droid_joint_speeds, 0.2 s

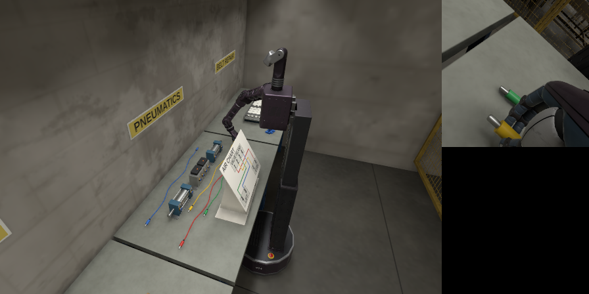R joints 58 44 -122 56 -68 61 14, 341 -366 40, 14 -5 -99, -98 16 -14, 11, tips 13 27 104, 20 51 105, 6 50 105, -8 34 48, -18 35 43. Torso joints 934. Base. Camera 42 1296 1132, 20 -80 -56, -97 -24 0

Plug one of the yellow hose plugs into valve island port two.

[0.48, 0.52, -0.22, 1.05, -0.51, -0.23, 0.42, 1.00, 0.000, 0.000, 0.000, 0.000, 0.000, 0.000, 0.000, 0.000, 0.000, -0.005, 0.005, -0.003, -0.001, 0.005, -0.003, 0.000, 0.000, 0.000, 0.00]
